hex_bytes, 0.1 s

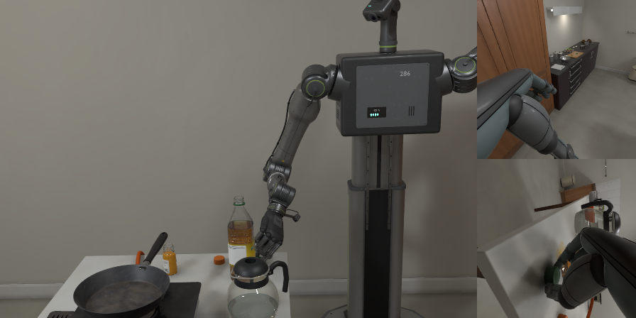R 23 788 1559, -63 77 -13, 20 0 -98, 14, tips 18 34 147, 17 81 148, 8 52 78, -12 48 70, -25 48 63. L 932 122 1494, -27 84 -47, -73 14 67, 114, tips 18 13 147, 25 -124 148, 5 -124 149, -15 -125 145, -33 -123 122. Camera 1656, -1 27 96, 100 6 0

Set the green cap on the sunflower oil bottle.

7EA8057C47F98007F4FEF8008008008008008008008008008018057EC800800800800800800800800800000800800800800800800800800800800800800800800800
